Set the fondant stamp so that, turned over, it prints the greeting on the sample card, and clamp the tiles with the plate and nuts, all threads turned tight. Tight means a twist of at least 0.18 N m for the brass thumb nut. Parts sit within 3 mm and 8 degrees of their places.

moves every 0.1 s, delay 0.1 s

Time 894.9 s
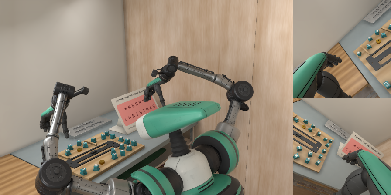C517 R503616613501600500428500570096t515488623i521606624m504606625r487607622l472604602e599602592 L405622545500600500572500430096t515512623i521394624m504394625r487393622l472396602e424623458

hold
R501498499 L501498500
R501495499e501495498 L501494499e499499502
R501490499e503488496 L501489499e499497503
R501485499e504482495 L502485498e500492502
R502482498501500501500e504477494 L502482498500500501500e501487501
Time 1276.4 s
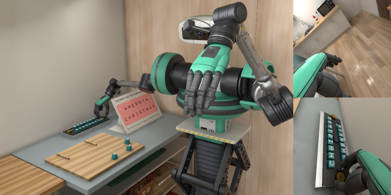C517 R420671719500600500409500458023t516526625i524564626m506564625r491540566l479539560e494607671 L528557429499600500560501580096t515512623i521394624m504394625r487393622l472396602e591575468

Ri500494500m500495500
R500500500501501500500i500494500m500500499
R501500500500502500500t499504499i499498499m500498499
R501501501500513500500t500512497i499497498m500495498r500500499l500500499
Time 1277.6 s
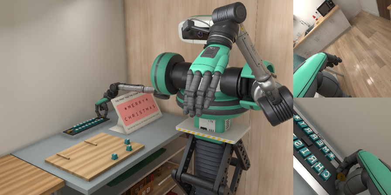C517 R420671719500600500410500544015t515529624i523557625m506562626r490540560l479539554e516618670 L528557429500600500560500580096t515512623i521394624m504394625r487393622l472396602e591575468

R503501500500546499500
R503501500500546498500t503514496r500501498l500501499
R503502499500546498500
R503501499500538499500t501508498i499495498m500493497r500500499
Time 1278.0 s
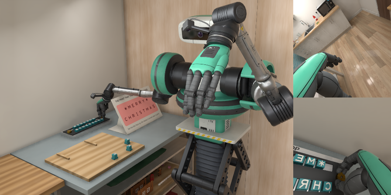C517 R420670719499600500452500588015t515530624i523558625m506563626r490541558l478540552e512623666 L528557429500600500560501580096t515512623i521394624m504394625r487393622l472396602e591575468

R503501498500522499500t500501500i500499500m500499500r500499501
Rt499499500i500501500m500501500l500500501
Rt500498500i500501500r500500501
Rt500497500i499501500m500501500
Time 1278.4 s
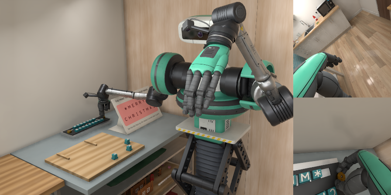C517 R420670719499600501485499599018t515530624i524560626m507565627r490541558l478541552e505624664 L528557429500600500560501580096t515512623i521394624m504394625r487393622l472396602e591575468

R502502500t500497500i499501499m499501499
Rt500494500i500508499m499505499r500500502l501499502
Ri500509499m499504499r500500504l501499504
Rt500494500m500504499l500500503
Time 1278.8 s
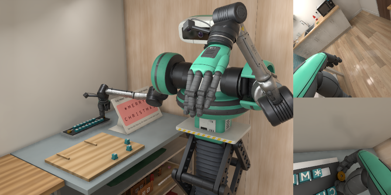C517 R420670719499600500485499599024t515527624i523564625m506568626r490541559l478540553e505624664 L528557429499600500560501580096t515512623i521394624m504394625r487393622l472396602e592575468

Rt501494501i500502500r500500504l500500503
Rt501494501m501500500r500500502
Ri500499500m500498500r500500502l500500502
Rt501494501r500500502l500500502
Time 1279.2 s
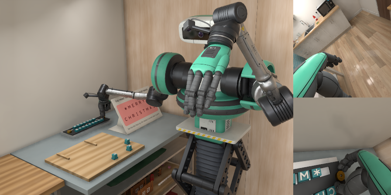C517 R421671719500600500485500599032t514523624i524570625m507571625r490541564l478540558e505624664 L528557429499600500560501580096t515512623i521394624m504394625r487393622l472396602e591575468

Rt502495501
Rt502495501r500499501
Rt502499501r500499501
Rt501504500i500499500m500499500e502491508
Rt502509498i500496499m500496499r500500498l501500498e504481515
R499500500t502509498m500496499r500500497e504474519
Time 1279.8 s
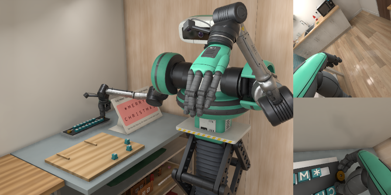C517 R421671719500600500485500599030t514524625i524569625m506569625r490540566l478540559e505623665 L528557429499600500560501580096t515512623i521394624m504394625r487393622l472396602e591575468

Rt501498501i500501501m500501501r500500501l500499501e502472518
Rt500494501i500503501m500502501l500500502e501472516
Rl500500502e500472514
R501499500t500496500e499476511
